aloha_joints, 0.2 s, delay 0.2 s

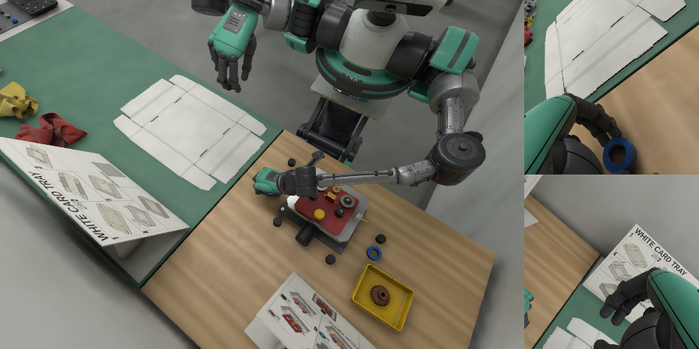R joints 119 52 -65 109 83 -104 55, 469 -179 359, 0 0 -100, 100 -1 0, 23, tips 15 28 124, 24 66 126, 6 66 125, -10 40 66, -21 39 60. L joints 97 22 -99 80 117 -52 -48, 509 -56 19, 0 1 -100, 8 100 1, 33, tips 15 -23 124, 24 -72 126, 6 -70 125, -10 -41 61, -21 -40 55. Torso joints 219. Base. Camera 842 97 766, -43 -24 -87, -53 85 3
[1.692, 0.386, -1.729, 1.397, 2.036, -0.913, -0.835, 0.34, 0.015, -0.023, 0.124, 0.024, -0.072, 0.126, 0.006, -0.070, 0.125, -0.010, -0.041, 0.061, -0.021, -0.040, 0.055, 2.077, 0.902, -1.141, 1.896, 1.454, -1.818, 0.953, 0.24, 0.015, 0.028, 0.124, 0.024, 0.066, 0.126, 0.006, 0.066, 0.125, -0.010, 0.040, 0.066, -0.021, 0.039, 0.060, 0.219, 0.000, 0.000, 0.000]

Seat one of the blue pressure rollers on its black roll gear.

[1.828, 0.410, -1.691, 1.431, 2.108, -1.010, -0.780, 0.19, 0.016, -0.034, 0.122, 0.023, -0.065, 0.124, 0.006, -0.066, 0.124, -0.010, -0.042, 0.057, -0.021, -0.041, 0.052, 2.078, 0.901, -1.140, 1.896, 1.454, -1.819, 0.953, 0.24, 0.015, 0.028, 0.124, 0.024, 0.066, 0.126, 0.006, 0.066, 0.125, -0.010, 0.040, 0.066, -0.021, 0.038, 0.059, 0.219, 0.000, 0.000, 0.000]
